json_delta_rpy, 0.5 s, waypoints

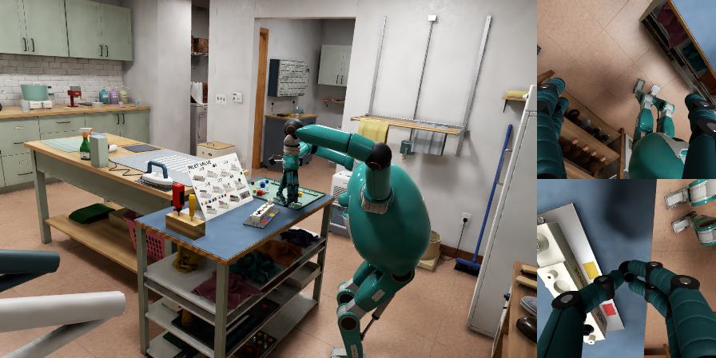R 453 -97 921, 0 0 -100, -93 38 0, 3, tips 0 -11 145, 12 10 147, -12 9 147. L 398 426 1156, 0 0 -100, 35 -94 0, 126, tips 0 75 145, 12 -74 147, -12 -74 147. Base. Camera 272 1712 1597, 15 -94 -29, -98 -18 7

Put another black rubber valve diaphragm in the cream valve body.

{"right": {"position": {"x": 10.4, "y": 41.7, "z": 5.6}, "rotation": {"roll": 0.3, "pitch": -0.3, "yaw": 0.0}, "grip": 0.00, "thumb": {"thumb_x": 0.0, "thumb_y": 6.2, "thumb_z": -2.6}, "index": {"index_x": 0.0, "index_y": -4.3, "index_z": -1.7}, "middle": {"middle_x": 0.0, "middle_y": -4.4, "middle_z": -1.7}}, "left": {"position": {"x": 0.0, "y": -0.1, "z": 0.0}, "rotation": {"roll": -0.1, "pitch": 0.0, "yaw": 0.0}}, "base": {"forward": 0.0, "left": -0.1, "turn_left": 0.0}}
